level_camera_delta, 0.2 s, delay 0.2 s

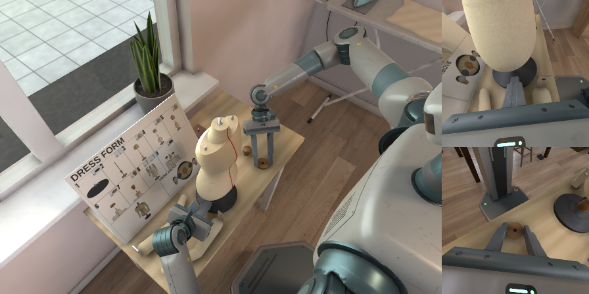R 196 930 600, 11 78 -62, -98 0 -18, 46. L -13 919 412, 36 65 67, 88 0 -47, 0. Base. Camera 948, 3 81 58, 100 -4 0

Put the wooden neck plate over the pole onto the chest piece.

R495452498501508500490 L501508501499500500500 B500500500
